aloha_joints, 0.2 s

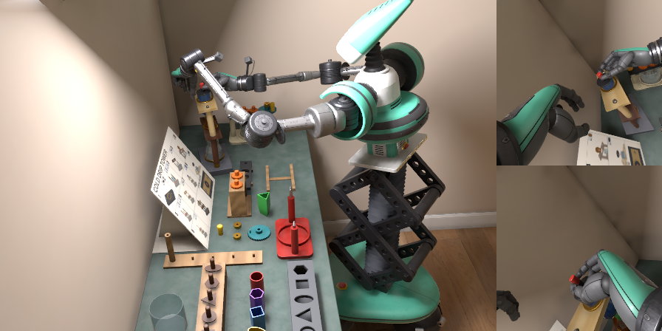R joints 82 0 -75 71 -6 -40 156, 660 234 359, 41 90 -11, 91 -41 8, 3, tips 17 34 124, 16 60 125, 7 44 65, -10 42 57, -21 41 52. L joints 98 62 -55 75 93 -79 -16, 595 375 408, 14 -7 -99, -87 47 -16, 32, tips 15 -23 124, 24 -70 125, 6 -70 125, -10 -41 66, -21 -39 60. Torso joints 231. Base. Camera -701 1622 1226, 54 -64 -54, -79 -60 -8
[1.716, 1.090, -0.965, 1.310, 1.629, -1.381, -0.274, 0.34, 0.015, -0.023, 0.124, 0.024, -0.070, 0.125, 0.006, -0.070, 0.125, -0.010, -0.041, 0.066, -0.021, -0.039, 0.060, 1.439, -0.007, -1.300, 1.231, -0.099, -0.699, 2.724, 0.04, 0.017, 0.034, 0.124, 0.016, 0.060, 0.125, 0.007, 0.044, 0.065, -0.010, 0.042, 0.057, -0.021, 0.041, 0.052, 0.231, 0.000, 0.000, 0.000]

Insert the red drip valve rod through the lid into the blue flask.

[1.716, 1.090, -0.964, 1.311, 1.629, -1.381, -0.273, 0.33, 0.015, -0.023, 0.124, 0.024, -0.070, 0.125, 0.006, -0.070, 0.125, -0.010, -0.041, 0.066, -0.021, -0.039, 0.060, 1.446, -0.005, -1.296, 1.236, -0.083, -0.705, 2.712, 0.00, 0.016, 0.040, 0.122, 0.017, 0.054, 0.123, 0.006, 0.044, 0.066, -0.010, 0.042, 0.058, -0.021, 0.041, 0.053, 0.231, 0.000, 0.000, 0.000]
